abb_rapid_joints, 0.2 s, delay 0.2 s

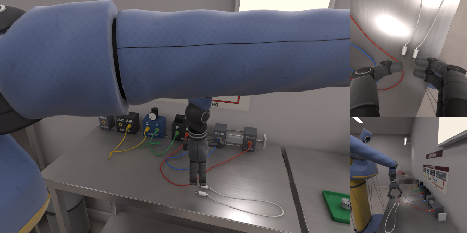R joints 103 70 -125 128 -68 -17 -44, 538 -446 74, 10 -6 -99, -99 -14 -9, 23, tips 0 -23 159, 15 22 160, -15 22 160. Torso joints 860. Base. Camera -143 -530 636, 88 23 -43, 25 -97 1
MoveAbsJ [102.8,70.4,-125.5,128.2,-68.3,-17.4,-43.7], vmax, fine, tool0;
g_MoveTo 22.6;
Set_thumb [0.0,-23.1,158.7];
Set_index [15.2,22.1,159.8];
Set_middle [-15.2,22.0,160.1];
Set_torso [859.6];
Set_base [0.0,0.0,0.0];

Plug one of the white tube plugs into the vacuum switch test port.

MoveAbsJ [97.1,71.0,-123.1,123.2,-67.0,-12.7,-53.2], vmax, fine, tool0;
g_MoveTo 22.8;
Set_thumb [0.0,-23.4,158.6];
Set_index [15.2,22.7,160.3];
Set_middle [-15.2,22.2,159.9];
Set_torso [860.7];
